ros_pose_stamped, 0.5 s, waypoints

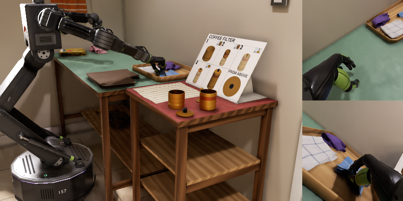R 642 -276 811, 40 8 -91, 90 15 41, 0, tips 16 40 123, 23 56 125, 6 56 125, -10 43 57, -22 42 52. L 485 222 900, -13 -17 -98, -99 -1 13, 39, tips 15 -20 124, 24 -73 126, 6 -74 125, -10 -40 66, -21 -39 59. Base. Camera -235 -1905 1243, 42 85 -31, 89 -45 -1
right_pose: {position: {x: 0.6425, y: -0.2756, z: 0.8111}, orientation: {x: 0.632, y: 0.747, z: 0.163, w: 0.129}}
right_gripper: {position: 0.0003}
right_thumb: {thumb_x: 0.0156, thumb_y: 0.0404, thumb_z: 0.1234}
right_index: {index_x: 0.0234, index_y: 0.0558, index_z: 0.1255}
right_middle: {middle_x: 0.0063, middle_y: 0.0557, middle_z: 0.1248}
right_ring: {ring_x: -0.0099, ring_y: 0.0428, ring_z: 0.0568}
right_little: {little_x: -0.0220, little_y: 0.0419, little_z: 0.0516}
left_pose: {position: {x: 0.4850, y: 0.2216, z: 0.9001}, orientation: {x: 0.710, y: -0.696, z: 0.014, w: 0.107}}
left_gripper: {position: 0.0389}
left_thumb: {thumb_x: 0.0146, thumb_y: -0.0197, thumb_z: 0.1239}
left_index: {index_x: 0.0238, index_y: -0.0735, index_z: 0.1258}
left_middle: {middle_x: 0.0060, middle_y: -0.0738, middle_z: 0.1255}
left_ring: {ring_x: -0.0102, ring_y: -0.0398, ring_z: 0.0658}
left_little: {little_x: -0.0214, little_y: -0.0388, little_z: 0.0592}
base: {forward: 0.0000, left: 0.0000, turn_left: 0.000}

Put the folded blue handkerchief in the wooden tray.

right_gripper: {position: 0.0321}
right_thumb: {thumb_x: 0.0149, thumb_y: 0.0233, thumb_z: 0.1245}
right_index: {index_x: 0.0233, index_y: 0.0702, index_z: 0.1253}
right_middle: {middle_x: 0.0061, middle_y: 0.0705, middle_z: 0.1258}
right_ring: {ring_x: -0.0098, ring_y: 0.0409, ring_z: 0.0637}
right_little: {little_x: -0.0207, little_y: 0.0388, little_z: 0.0594}
left_gripper: {position: 0.0393}
left_thumb: {thumb_x: 0.0147, thumb_y: -0.0197, thumb_z: 0.1239}
left_index: {index_x: 0.0238, index_y: -0.0738, index_z: 0.1259}
left_ring: {ring_x: -0.0102, ring_y: -0.0397, ring_z: 0.0658}
left_little: {little_x: -0.0211, little_y: -0.0388, little_z: 0.0592}
base: {forward: -0.0001, left: 0.0000, turn_left: 0.000}
